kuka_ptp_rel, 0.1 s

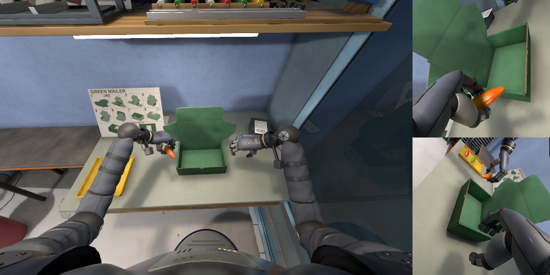R joints 14 17 -4 111 55 -94 -58, 478 -163 165, 19 5 -98, 21 97 9, 50, tips 15 14 124, 21 79 125, 4 80 125, -13 80 122, -27 82 109. L joints 19 26 -13 104 49 -82 -27, 517 190 139, 0 0 -100, -66 76 0, 20, tips 16 -29 124, 21 -65 125, 4 -64 125, -13 -59 121, -27 -61 109. Torso joints 797. Base. Head 0 50. Camera 127 0 704, 64 0 -77, 0 -100 0

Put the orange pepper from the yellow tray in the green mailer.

R: GRIP(50.5)
L: PTP_REL {A1 1.74, A2 -1.82, A3 -2.57, A4 -1.22, A5 -0.06, A6 -0.24, A7 -0.86}
L: GRIP(5.5)
